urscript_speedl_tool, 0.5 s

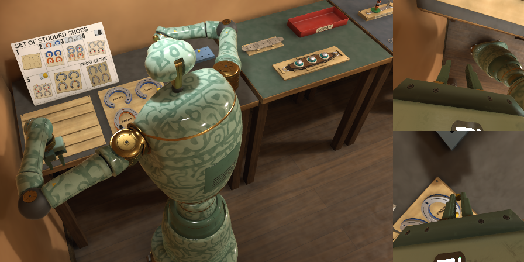R -163 1231 1413, 0 100 1, 99 0 -12, 13. L -546 1178 826, 0 100 0, 92 0 38, 35. Base. Camera 1303, -1 77 64, 100 1 0

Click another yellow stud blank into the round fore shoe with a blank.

speedl(in_tool([-0.202, -0.152, 0.004, 0.00, 0.00, 0.00]), a=5) # right
rq_move(255) # right
speedl(in_tool([0.000, 0.000, 0.000, 0.00, 0.00, 0.00]), a=5) # left
rq_move(174) # left
set_base([0.000, 0.000, 0.000])
